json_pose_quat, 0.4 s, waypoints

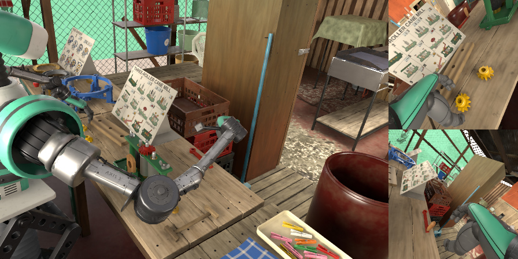R 602 -335 252, 31 26 -92, 70 59 40, 48, tips 15 15 124, 23 78 125, 6 78 125, -10 40 66, -21 39 59. L 492 429 54, 1 0 -100, -78 63 -1, 66, tips 15 -6 125, 23 -87 126, 6 -87 125, -10 -40 66, -22 -39 60. Base. Camera -241 -866 840, 69 53 -49, 65 -76 8
{"right": {"position": [0.602, -0.335, 0.252], "rotation": [0.088, 0.416, 0.886, 0.186], "gripper": 0.048, "thumb": [0.015, 0.015, 0.124], "index": [0.023, 0.078, 0.125], "middle": [0.006, 0.078, 0.125], "ring": [-0.010, 0.040, 0.066], "little": [-0.021, 0.039, 0.059]}, "left": {"position": [0.492, 0.429, 0.054], "rotation": [0.004, -0.430, 0.903, -0.004], "gripper": 0.066, "thumb": [0.015, -0.006, 0.125], "index": [0.023, -0.087, 0.126], "middle": [0.006, -0.087, 0.125], "ring": [-0.010, -0.040, 0.066], "little": [-0.022, -0.039, 0.060]}, "base": [0.000, 0.000, 0.000]}

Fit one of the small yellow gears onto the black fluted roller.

{"right": {"position": [0.602, -0.335, 0.253], "middle": [0.006, 0.079, 0.125], "ring": [-0.010, 0.040, 0.067]}, "left": {"position": [0.491, 0.429, 0.016], "rotation": [0.004, -0.473, 0.881, -0.004], "gripper": 0.065, "thumb": [0.015, -0.007, 0.125], "index": [0.023, -0.088, 0.126], "middle": [0.006, -0.088, 0.126], "little": [-0.021, -0.039, 0.060]}}
